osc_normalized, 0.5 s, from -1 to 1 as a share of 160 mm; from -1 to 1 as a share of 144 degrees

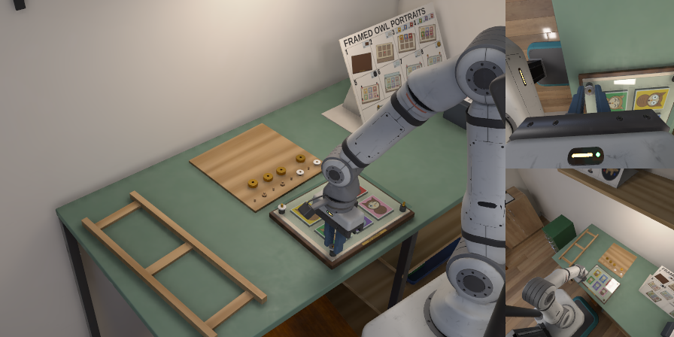R 347 105 53, 0 0 -100, 100 4 0, 19. Base. Camera -319 810 1032, 63 -46 -63, -58 -81 0

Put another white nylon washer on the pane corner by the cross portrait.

[0.003, -0.002, -0.011, 0.000, 0.000, 0.000, 0.39, 0.000, 0.000, 0.000]
